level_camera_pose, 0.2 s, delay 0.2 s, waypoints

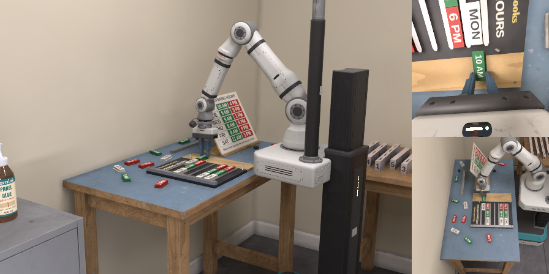R -2 634 2289, 0 100 -9, -83 5 56, 23. Base. Camera 669, 0 24 97, 100 0 0
R499659822500600491417505556023 B500500500

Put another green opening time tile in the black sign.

R498659820499599490417505555000
